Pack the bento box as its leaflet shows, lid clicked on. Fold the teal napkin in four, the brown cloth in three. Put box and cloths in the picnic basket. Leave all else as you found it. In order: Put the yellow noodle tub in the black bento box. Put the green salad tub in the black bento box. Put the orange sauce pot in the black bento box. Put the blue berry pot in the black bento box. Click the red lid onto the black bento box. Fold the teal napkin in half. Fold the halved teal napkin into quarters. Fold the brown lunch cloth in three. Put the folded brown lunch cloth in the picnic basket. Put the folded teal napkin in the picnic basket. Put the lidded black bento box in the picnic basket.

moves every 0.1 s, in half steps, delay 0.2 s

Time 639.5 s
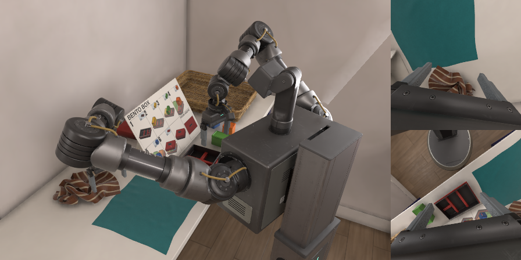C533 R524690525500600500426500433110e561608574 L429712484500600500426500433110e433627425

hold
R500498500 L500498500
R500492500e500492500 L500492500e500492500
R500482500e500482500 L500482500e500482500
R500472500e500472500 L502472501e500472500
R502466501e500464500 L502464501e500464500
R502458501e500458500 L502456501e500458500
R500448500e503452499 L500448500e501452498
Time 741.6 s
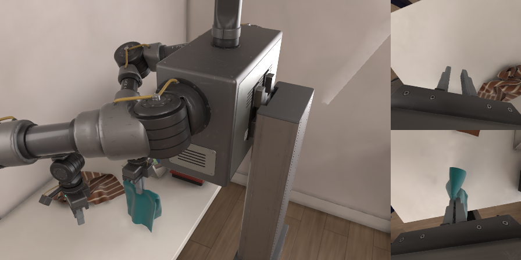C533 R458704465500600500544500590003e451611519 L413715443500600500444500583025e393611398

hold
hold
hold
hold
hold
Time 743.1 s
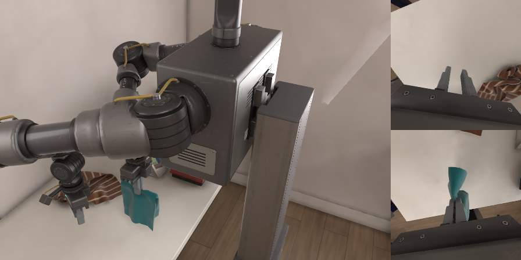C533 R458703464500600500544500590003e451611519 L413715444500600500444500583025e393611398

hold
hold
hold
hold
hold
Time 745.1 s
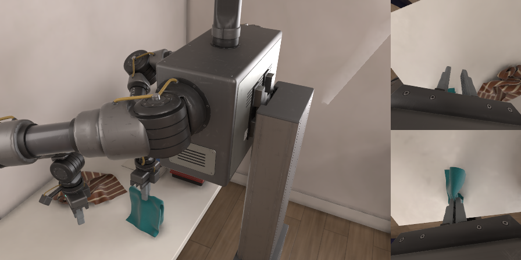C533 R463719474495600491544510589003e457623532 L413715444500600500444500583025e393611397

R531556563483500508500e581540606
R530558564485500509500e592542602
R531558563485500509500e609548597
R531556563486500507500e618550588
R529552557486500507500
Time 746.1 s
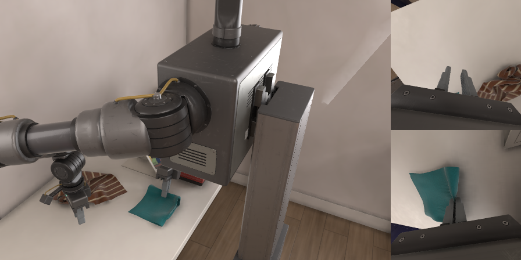C533 R476743501485594469541534584003e498641574 L413715444500600500444500583025e393611398

R501500498
hold
hold
R500500500500500500525 L500500500500500500509
hold
hold
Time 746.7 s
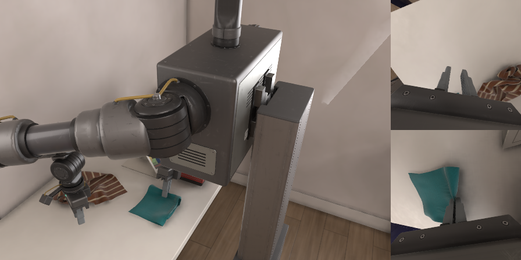C533 R476743501485594469541534584003e498641574 L413715444500600500444500583025e393611398

hold
hold
hold
R500498500 L499500502
R502486505 L496502518504502500500
R506472511 L491504538512502503500e501500512
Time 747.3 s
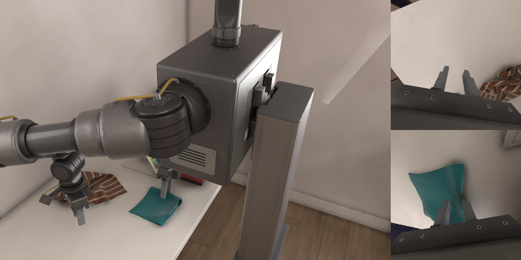C533 R476743501485594469541534584028e498641574 L413715444500600500444500583034e393611398

R508452517 L485508570519502507500
R504440520501502498500 L479510594526504510500
R471440520506510496500 L474512618534504513500
R434450520513518491500e429446483 L472512628538504513500
R398464517517528486500e397446450 L468514635540504514500
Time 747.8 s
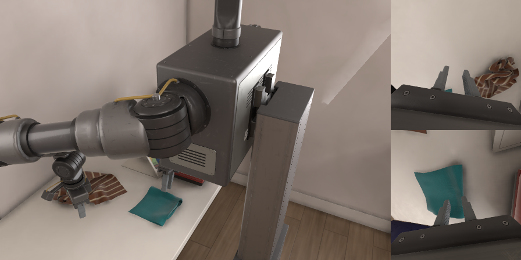C533 R477735504485594469542534584028e499636579 L411716456496599511446489583034e394612401

R385478515522532481500 L467514634540506514500
R382486516524536480500 L467512634540506514500
R387488516524536480500 L471510634540504514500e524546538
R403488515521532483500 L475506621535504514500e524542538
R420490511517526488500 L479506603532504512500e525538536
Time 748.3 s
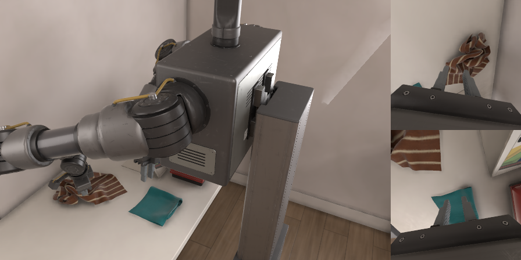C533 R453727509492599488565514575028e474623564 L403720490486589544453455576034e399624410

R444492507512518492500 L484504572524502509500
R463494505509512495500 L490502546517502506500
L494500522
R496498500503502499500
hold
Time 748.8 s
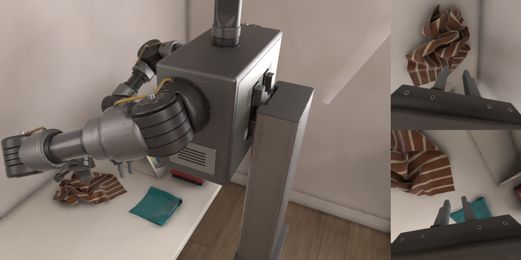C533 R437725511500600500578501563028e465620553 L399721510482577561458438566034e404630416

hold
hold
hold
R496518500500502500513
R488538501
R482564501500506500500
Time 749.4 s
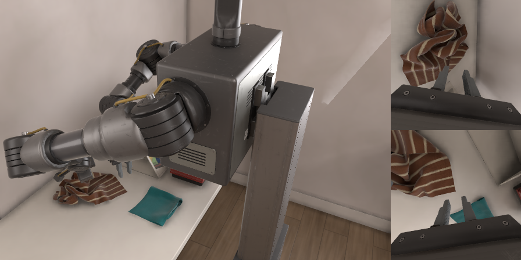C533 R437725511500600500578500563028e465621552 L398721510481577562458437566034e404631416

R478578501500506500500
R484580501500506500500
R489568499
R496548500
R499532497
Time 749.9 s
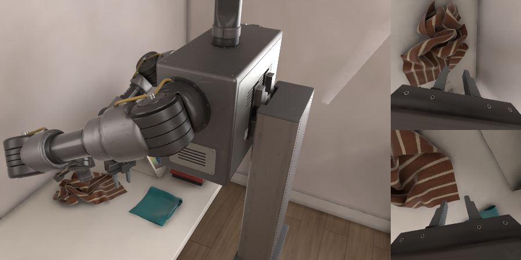C533 R433741511500600500580500560041e466633544 L398721510481577561458437566034e404631416

hold
R500506500
hold
hold
R502504501500500500460
